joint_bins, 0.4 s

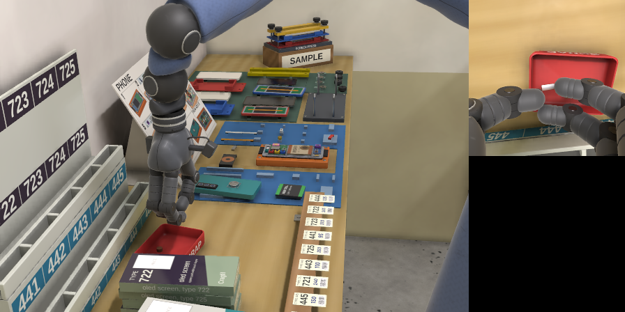R joints 113 8 -111 103 -69 19 72, 680 124 68, -1 -1 -100, -38 92 -1, 0, tips 0 -14 160, 15 17 162, -15 1 156. Torso joints 549. Camera -144 774 657, 65 -64 -41, -71 -70 -4

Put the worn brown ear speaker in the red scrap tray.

121 120 128 126 130 120 134 0 128 128 128 128 128 128 128 128 128 128
